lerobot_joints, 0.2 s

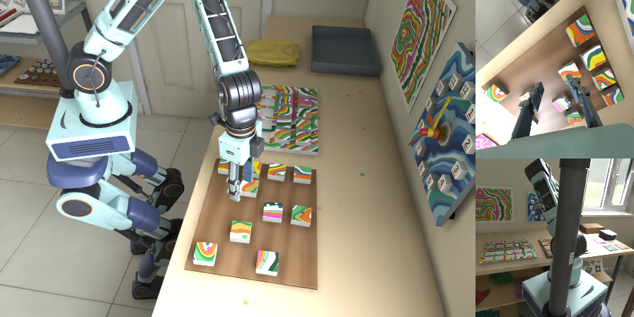R joints -4 42 -61 109 46 57 -40, 376 -309 79, 2 0 -100, 63 78 1, 58. Torso joints 298. Camera 270 -843 712, 13 70 -70, 98 -18 -1
{"j1.pos": -3.6, "j2.pos": 42.2, "j3.pos": -61.3, "j4.pos": 108.8, "j5.pos": 45.7, "j6.pos": 57.0, "j7.pos": -39.6, "grip.pos": 42, "t1.pos": 298.0}

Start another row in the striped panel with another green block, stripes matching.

{"j1.pos": 1.6, "j2.pos": 46.0, "j3.pos": -64.8, "j4.pos": 107.1, "j5.pos": 48.9, "j6.pos": 60.2, "j7.pos": -26.0, "grip.pos": 42, "t1.pos": 297.7}
